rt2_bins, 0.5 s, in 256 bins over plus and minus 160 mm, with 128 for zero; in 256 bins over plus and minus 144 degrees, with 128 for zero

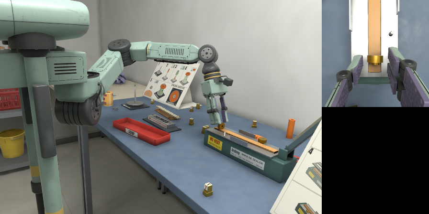R 700 -154 965, -1 -36 -93, -100 2 0, 38. Base. Camera 17 -745 1246, 55 79 -27, 82 -56 2

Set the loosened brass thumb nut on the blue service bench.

0 128 122 128 146 128 128 175 128 128 128
